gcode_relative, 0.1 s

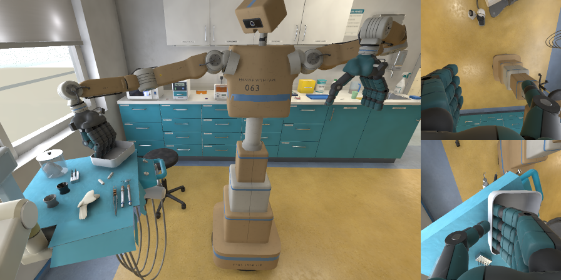R 369 -743 54, 5 26 -97, 19 95 26, 0, tips 0 -14 180, 43 9 183, 14 9 183, -14 9 183, -43 9 183. L 302 328 256, 4 -4 -100, -3 -100 4, 145, tips 0 87 180, 43 -84 184, 14 -84 184, -14 -84 184, -43 -84 184. Camera 1129 -235 490, -89 -3 -45, -3 100 0

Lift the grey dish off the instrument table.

T1 G91 G1 X7.6 Y12.3 Z5.8 A-0.1 B0.0 C-0.8 S0.0
T2 G91 G1 X16.9 Y-4.8 Z1.2 A-2.2 B-2.1 C-2.0 S145.8
